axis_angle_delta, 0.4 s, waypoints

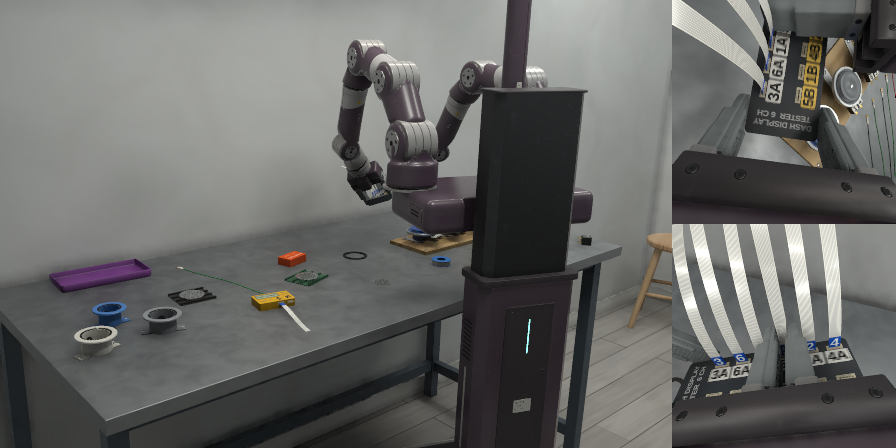R 573 70 156, 48 66 -58, 80 -60 -2, 10. L 477 108 146, 32 -59 -74, -56 -75 36, 70. Base. Camera -1469 862 615, 92 -29 -26, -30 -95 2

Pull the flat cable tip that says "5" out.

right position: 0.2 0.1 0.3; rotation: 0.36 -0.90 0.23 1.3; gripper: 0.8
left position: 0.0 0.0 0.1; rotation: -0.51 -0.84 -0.17 0.6; gripper: 5.9
base: 0.0 0.0 0.0
